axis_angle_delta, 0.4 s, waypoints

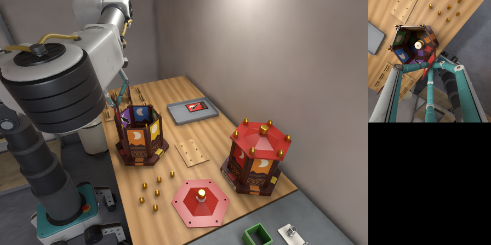R 343 -186 262, 3 3 -100, -100 -5 -3, 0, tips 0 -6 199, 4 5 198, -4 5 198. Camera 254 -837 674, 38 68 -63, 88 -48 1

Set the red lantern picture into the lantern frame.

position: 0.1 0.1 -4.7; rotation: 0.13 -0.99 -0.02 0.7; gripper: 1.2; thumb: 0.0 1.6 -0.6; index: -1.7 -1.2 -0.9; middle: 1.5 -1.1 -0.8
